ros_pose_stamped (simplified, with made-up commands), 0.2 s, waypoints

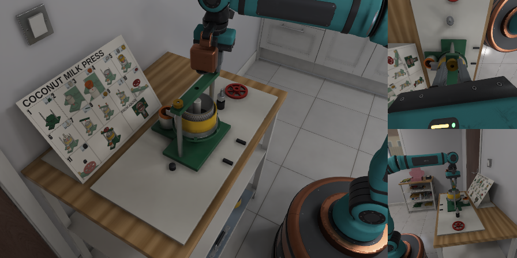R 637 201 259, 0 0 -100, -93 -37 0, 25. Camera 183 838 792, 44 -53 -72, -77 -64 0
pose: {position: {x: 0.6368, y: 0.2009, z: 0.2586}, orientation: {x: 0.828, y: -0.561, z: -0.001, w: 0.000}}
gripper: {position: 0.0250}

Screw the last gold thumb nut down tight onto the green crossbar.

pose: {position: {x: 0.6379, y: 0.2014, z: 0.2563}, orientation: {x: 0.600, y: -0.800, z: -0.001, w: 0.001}}
gripper: {position: 0.0003}
